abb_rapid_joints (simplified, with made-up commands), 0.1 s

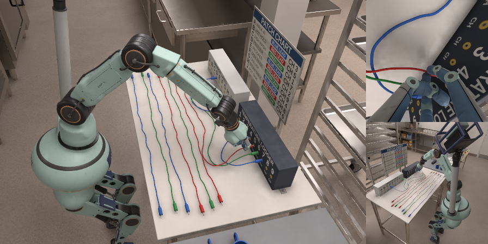R joints 25 32 87 28 31 -46, 590 -233 55, 43 0 -90, 90 1 43, 15, tips 0 28 100, 8 3 149, -9 3 148. Torso joints 222. Base. Camera 131 -1050 1037, 18 71 -68, 97 -24 0
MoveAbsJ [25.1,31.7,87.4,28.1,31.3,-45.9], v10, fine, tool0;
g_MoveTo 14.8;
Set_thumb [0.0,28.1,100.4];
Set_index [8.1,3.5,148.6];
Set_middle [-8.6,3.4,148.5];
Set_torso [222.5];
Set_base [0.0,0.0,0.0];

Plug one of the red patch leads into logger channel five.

MoveAbsJ [25.1,31.8,87.4,28.0,31.3,-45.9], v10, fine, tool0;
g_MoveTo 0.0;
Set_thumb [0.0,28.0,100.4];
Set_index [-2.1,3.5,143.3];
Set_middle [0.0,6.0,144.0];
